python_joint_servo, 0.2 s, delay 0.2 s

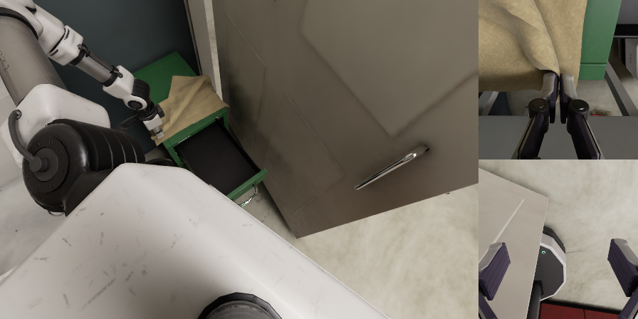R joints 113 0 94 0 -19 0, 563 -247 763, 0 0 -100, 0 -100 0, 96. L joints 114 76 112 -121 -29 31, 262 528 650, -4 0 -100, -32 -95 1, 3. Torso joints 634. Camera 101 37 1421, 31 23 -92, 60 -80 0
right.servo_j([1.980, 0.001, 1.638, -0.002, -0.340, 0.001])
right.gripper.move(0.096)
left.servo_j([1.983, 1.322, 1.960, -2.107, -0.509, 0.549])
left.gripper.move(0.003)
torso.move(0.634)

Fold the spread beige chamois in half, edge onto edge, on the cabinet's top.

right.servo_j([1.981, 0.001, 1.640, -0.003, -0.339, 0.002])
left.servo_j([2.046, 1.367, 1.994, -2.007, -0.583, 0.446])
left.gripper.move(0.028)
